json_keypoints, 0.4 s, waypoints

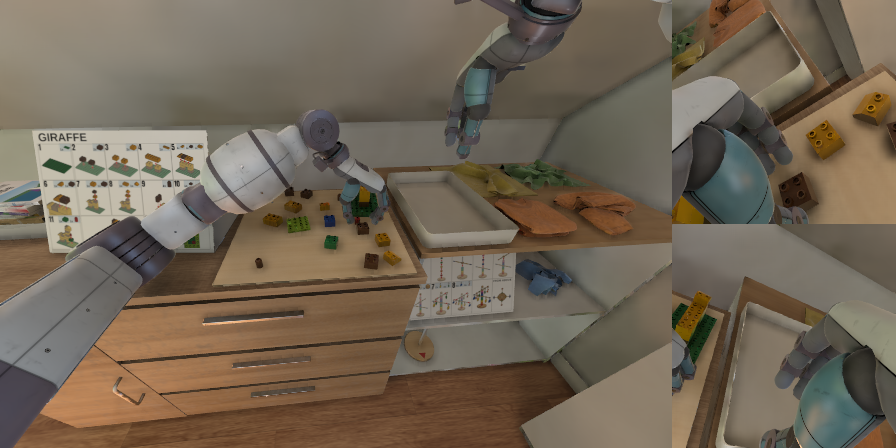R 721 -121 1132, 0 0 -100, 100 0 0, 44, tips 21 26 154, 30 90 155, 5 90 154. L 766 47 907, 0 1 -100, -30 95 1, 45, tips 22 -25 153, 30 -91 155, 6 -91 155. Base. Camera 260 18 1254, 79 16 -59, 20 -98 0
{"right": {"points": [722.0, -121.3, 1251.8, 689.7, -121.3, 1131.9, 753.3, -121.5, 1131.7], "thumb": [21.5, 26.0, 153.6], "index": [30.3, 90.2, 154.6], "middle": [5.4, 89.9, 154.1]}, "left": {"points": [766.8, 46.1, 1027.0, 756.4, 78.3, 907.3, 776.3, 16.0, 906.7], "thumb": [21.5, -24.9, 152.8], "index": [29.6, -90.5, 154.5], "middle": [6.0, -90.9, 154.6]}, "base": [0.0, 0.0, 0.000]}

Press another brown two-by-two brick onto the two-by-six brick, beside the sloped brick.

{"right": {"points": [722.2, -121.2, 1251.5, 689.8, -121.1, 1131.7, 753.5, -121.4, 1131.4], "index": [30.1, 90.4, 154.4], "middle": [5.4, 89.6, 154.2]}, "left": {"points": [765.6, 42.4, 1000.0, 755.4, 74.7, 880.3, 773.9, 12.0, 879.7], "thumb": [21.7, -24.3, 152.8], "index": [29.5, -90.6, 154.5], "middle": [6.1, -91.0, 154.6]}, "base": [0.1, 0.0, 0.000]}
